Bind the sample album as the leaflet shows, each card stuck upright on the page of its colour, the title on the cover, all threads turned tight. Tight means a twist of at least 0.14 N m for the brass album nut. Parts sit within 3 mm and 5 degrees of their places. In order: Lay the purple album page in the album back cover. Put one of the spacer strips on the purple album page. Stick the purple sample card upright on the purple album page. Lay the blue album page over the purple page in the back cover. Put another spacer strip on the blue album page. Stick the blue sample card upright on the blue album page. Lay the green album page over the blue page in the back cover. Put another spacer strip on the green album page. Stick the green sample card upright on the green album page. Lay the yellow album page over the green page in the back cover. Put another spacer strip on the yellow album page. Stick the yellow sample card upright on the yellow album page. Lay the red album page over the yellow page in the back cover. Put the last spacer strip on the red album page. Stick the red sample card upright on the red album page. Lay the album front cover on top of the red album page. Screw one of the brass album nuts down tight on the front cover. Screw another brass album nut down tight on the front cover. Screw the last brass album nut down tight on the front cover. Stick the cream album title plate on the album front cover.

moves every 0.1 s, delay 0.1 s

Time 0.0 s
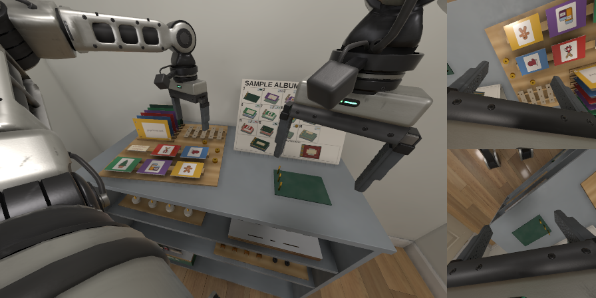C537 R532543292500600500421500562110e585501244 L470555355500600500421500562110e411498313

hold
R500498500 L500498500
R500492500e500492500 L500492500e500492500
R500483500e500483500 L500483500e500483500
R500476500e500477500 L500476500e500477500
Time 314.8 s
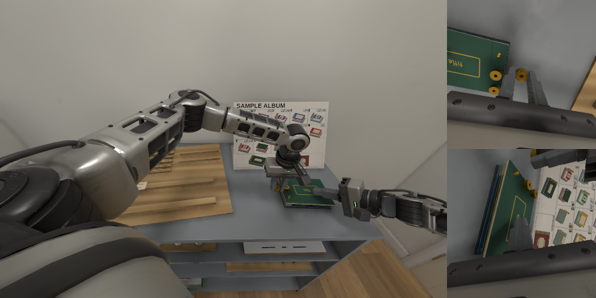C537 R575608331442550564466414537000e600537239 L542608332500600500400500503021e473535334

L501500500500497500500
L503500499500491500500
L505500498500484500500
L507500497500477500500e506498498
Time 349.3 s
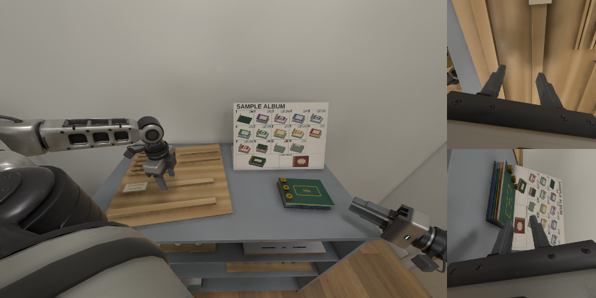C537 R594602314435515574479402501030e608550220 L435605339500600501508499600054e384535292

L442499506499487500500
L446498505500488500500
L453498504500490501500
L462499504500492501500
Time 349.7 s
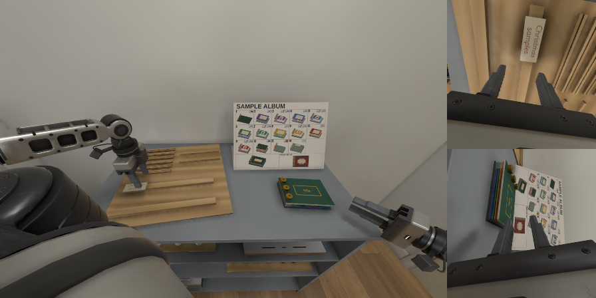C537 R594602314435515575479402501030e608550220 L414604341501600500491500600054e380535279

L472500503500494500500
L482500502500496500500
L491500501
L497500500
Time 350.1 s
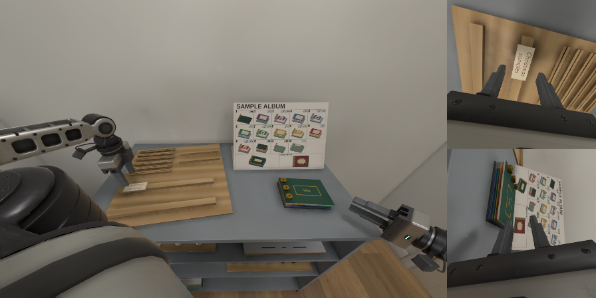C537 R594602314435515575479402501030e608550220 L407604342501600500486500599054e379534277

hold
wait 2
L500503501
L500506501
L500512501e501504503
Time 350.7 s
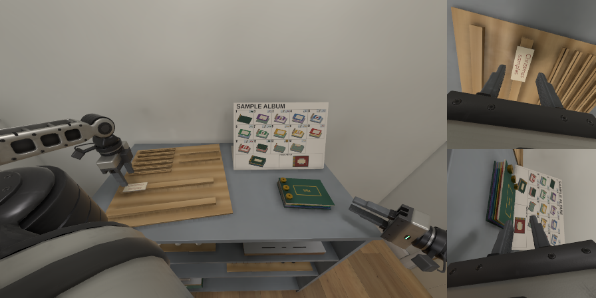C537 R594602314435515575479402501030e608550220 L407606342500600500486500599054e380534277

L501517501e501504504
L501520501e501502505
L500520501500500501500e501502505
L500517500
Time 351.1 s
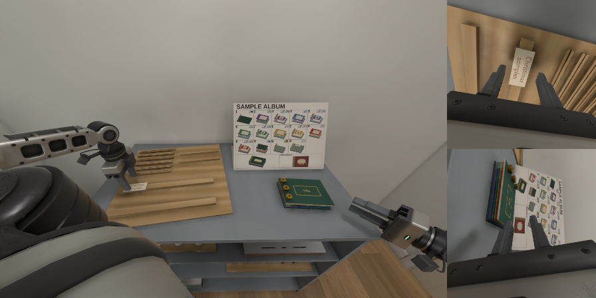C537 R594602314435515575479402501030e608550220 L407613342500600500486500599054e380536279

L500512500
L499508500
L500505501
hold
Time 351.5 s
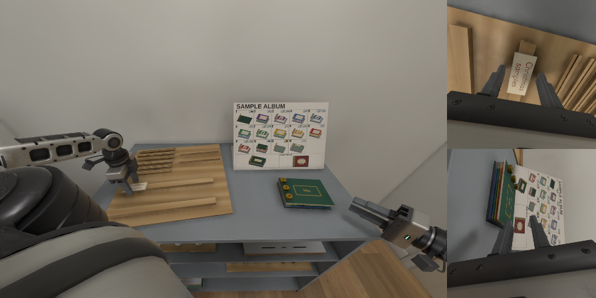C537 R594602314435515575479402501030e608550220 L407617342500600500486500599054e380536281

hold
L500500499500500500478
hold
hold
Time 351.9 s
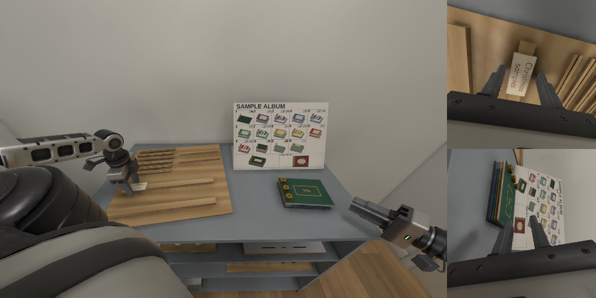C537 R594602314435515575479402501030e608550220 L407618342500600500486500599035e380536281

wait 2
L500500500500500500497
hold
L500500500500500500497
L500500500500500500497
L500499500500500500497
L500493500500500500497
L501486500500500500497
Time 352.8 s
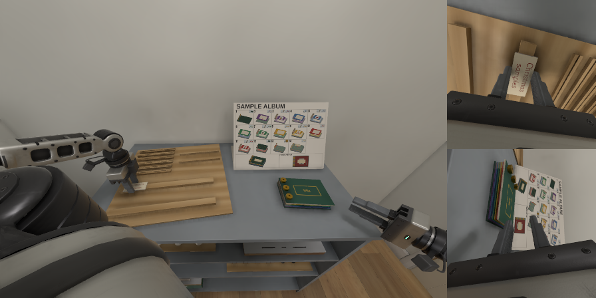C537 R594602314435515575479402501030e608550220 L407616342500600500486500599035e380536280

L506479500500500500497
L515476499500500500497
L532483499500501500497
L548492499500502500497e505502519
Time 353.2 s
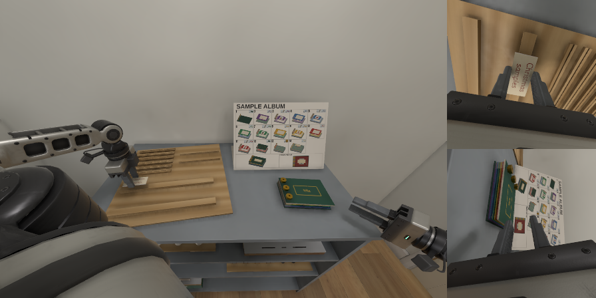C537 R594602314435515575479402501030e608550220 L414608342500600500487500599035e380535281

L557498499500502500500
L559500498500502500500
L560500497
L560500498500502499500
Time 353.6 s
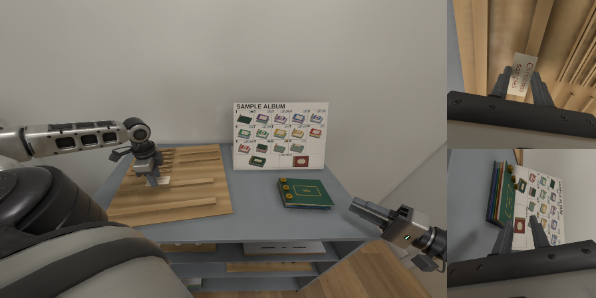C537 R594602314435515575479402501030e608550220 L438608341499600500490500599035e386535295

L560500499500502499500
L559500498500502499500
L560499498500502500500
L560499498500502500500
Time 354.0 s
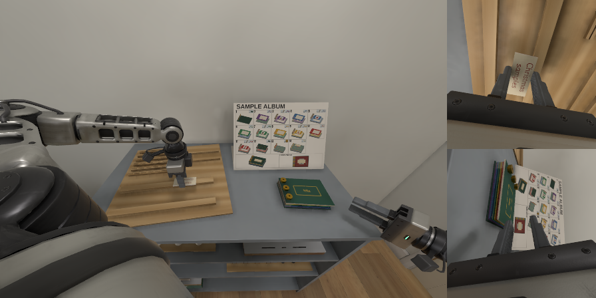C537 R594602314435515575479402501030e608550220 L467608340499600500493500600035e399534314

L560500498500502499500e546496540
L559500498500502499500e550495535
L559499499501502500500
L560499498500502500500
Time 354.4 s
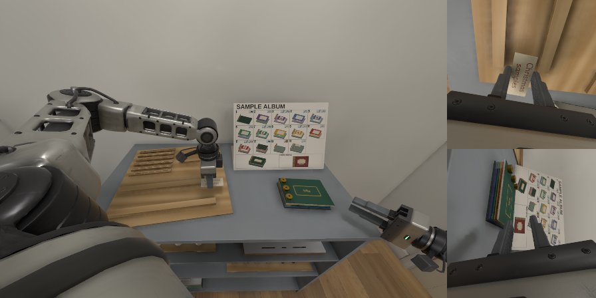C537 R594602314435515575479402501030e608550220 L492608339499600501496499600035e421532330

L560500498500503499500
L560500498
L559500498500502499500e557501510
L560499498500502500500e558499505
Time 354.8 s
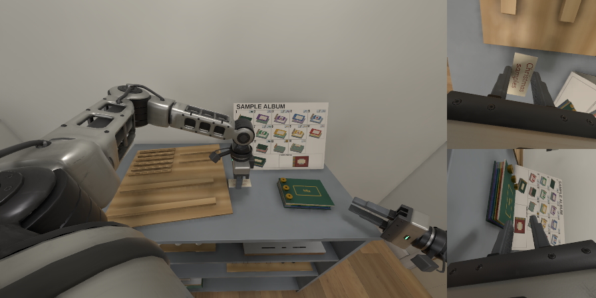C537 R594602314435515575479402501030e608550220 L518607338500600500499500600035e445533336

L560499498501502500500e558500500
L560499498501502499500
L559500498500503499500
L559500498
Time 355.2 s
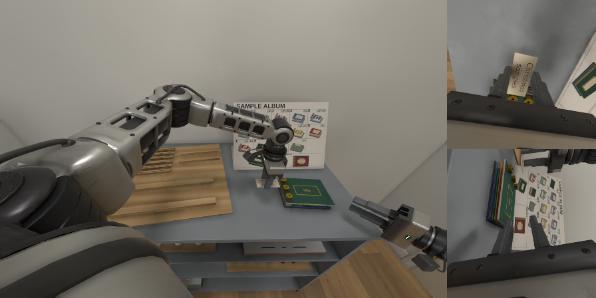C537 R594601314435515575479402501030e608550220 L543607337500600500502500600035e470534335

L555500498500502499500
L550500499501502499500
L541500500
L532499500501501500500
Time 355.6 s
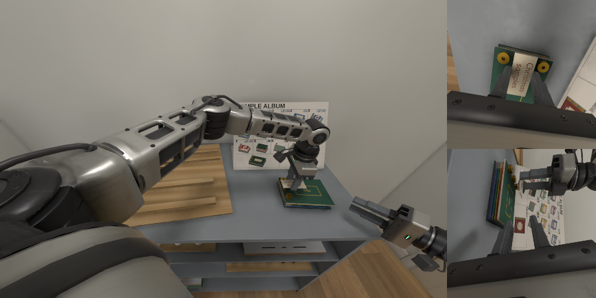C537 R594601314435515575479402501030e608550220 L563607337500600500504500600035e491538326

L521500500500501500497
L513500500500501500497
L505500500500500499497
L501500500501500499497
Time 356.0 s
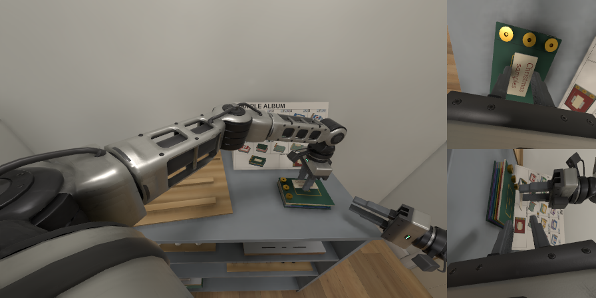C537 R594601314435515575479402501030e608550220 L568607336500600500505500600035e498539321

hold
L500500501500500500497
L500500501500500500497
L500500500500500500497
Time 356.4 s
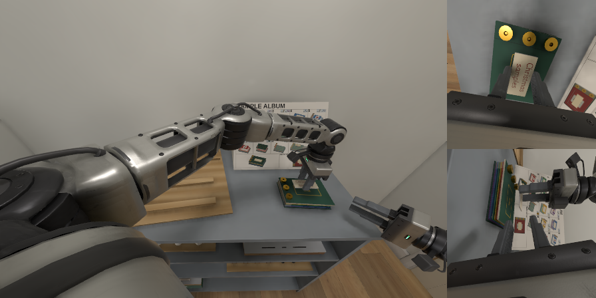C537 R594601314435515575479402501030e608550220 L568607337501600500505499600035e498539321

L500500500500500500497
L500500500500500500497
L500500500500500500497
L501501499500500500497
L504504500
L508508499500501501500
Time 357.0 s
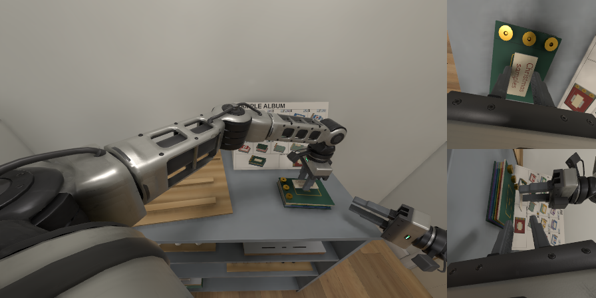C537 R594601314435515575479402501030e608550220 L568607337501600500505499600035e499539320

L510514498e518507483
L510517498500501501500
L506515500
L502511500
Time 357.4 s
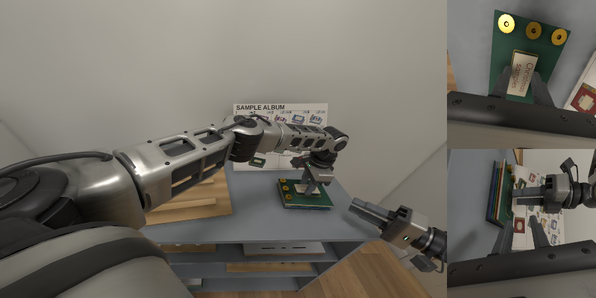C537 R594603314435515575479402501030e607551220 L572615336499600500507500600035e506545313

L500506501500500500500
L500504500
L500504500
hold
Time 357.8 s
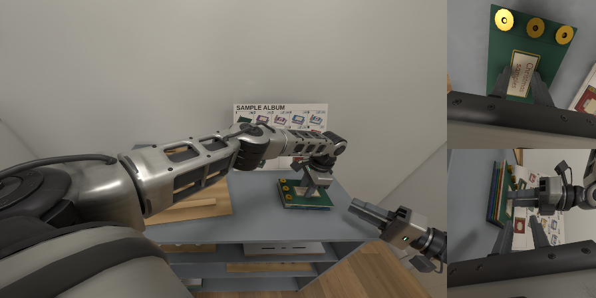C537 R594603314435515575479402501030e607551220 L572617336499600500506500600035e507546312

hold
L500502500
L500501500500500500514
hold
R500500500
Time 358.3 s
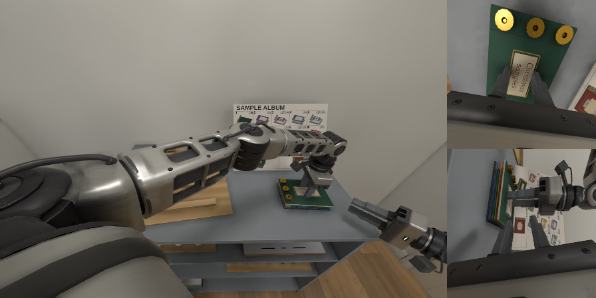C537 R594603314435515575479402501030e607551220 L572617336499600500506500600049e506546312

hold
hold
L500497500
L500493500500500500474
L502493500
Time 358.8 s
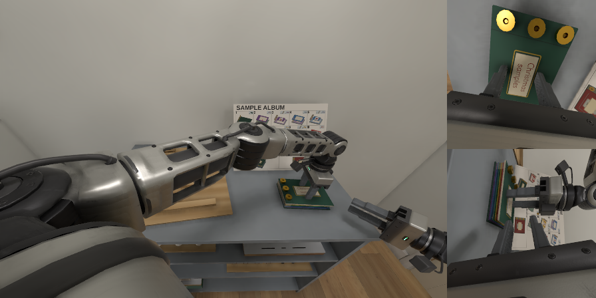C537 R594603314435515575479402501030e607551220 L572615336499600500507500600032e506545313

L503496500500500500470
L502500500
L501502500
L500505500
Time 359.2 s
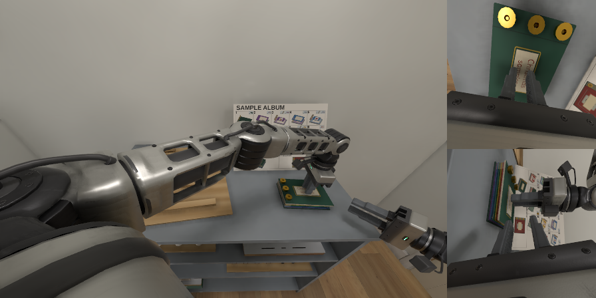C537 R594603314435515575479402501030e607551220 L573615336499600500507500600017e507545311

L500506499
L500505500
L500504500
hold
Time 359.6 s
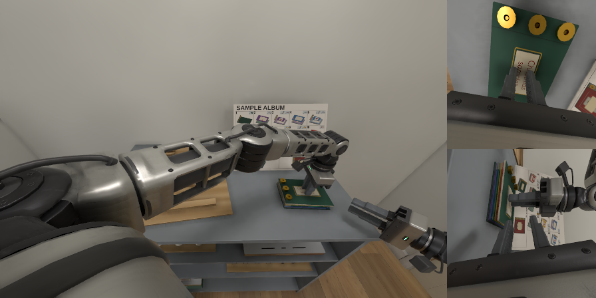C537 R594603314435515575479402501030e607551220 L573616336499600500507500600017e508546311

L500503500
L500499500
R500500500500500500540 L500495500
R501497497500500500540 L500490500
R502494493500500500540 L499486500
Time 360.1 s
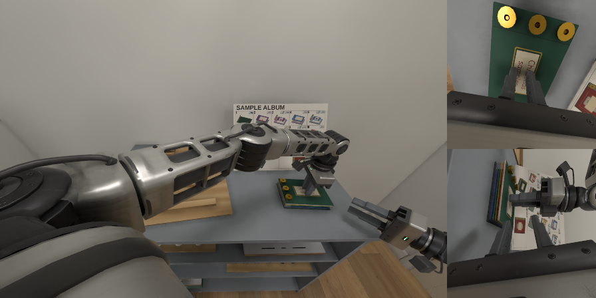C537 R594603314435515574479402501066e608551219 L573615336499600500507500600017e507545312

R504489486500500500540 L498478500
R505485480 L496470500500500500540
R506481477 L485466501500500500540e477477524
R505482477 L474468502500500500540e466477530
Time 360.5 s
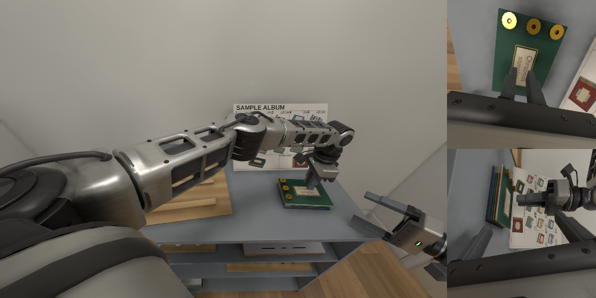C537 R596597306435515575479402501110e611545211 L570603336500600500507500600054e501538319

R505484481 L463471503500500500540e458478532
R504487485 L459473502499500500540
R503491490 L461477502499500501518
R501496494 L468482502
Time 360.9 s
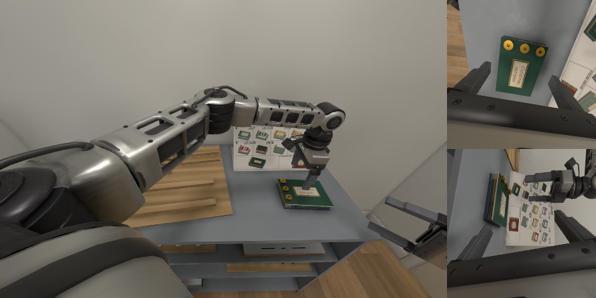C537 R598592300435515575479402501110e614541204 L556593337500600500507500600110e483530330

R501498498 L479488501
L487493501
R500500500 L494497501
hold
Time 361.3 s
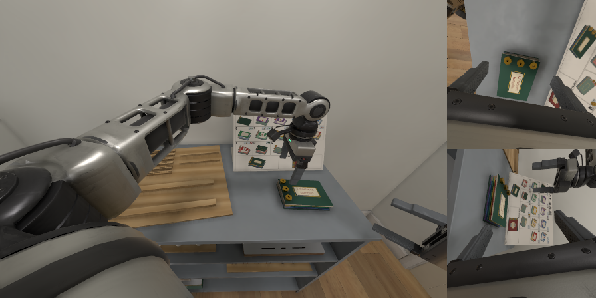C537 R598591299435515575479402501110e614541203 L548588337499600500507500600110e477528333

L500500500
hold
hold
hold
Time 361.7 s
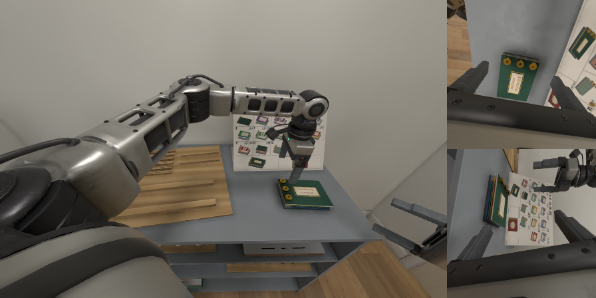C537 R598591299435515575479402501110e614541203 L548588337499600500507500600110e477528333

hold
hold
hold
hold
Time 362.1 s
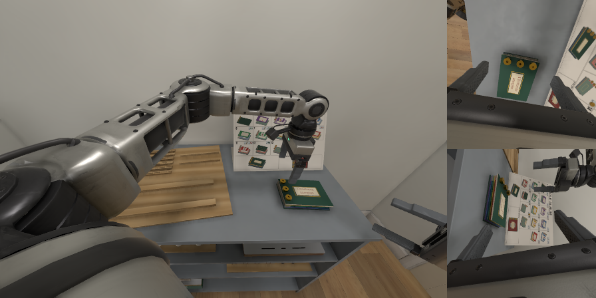C537 R598591299435515575479402501110e614541203 L548588337499600500507500600110e477528333

done
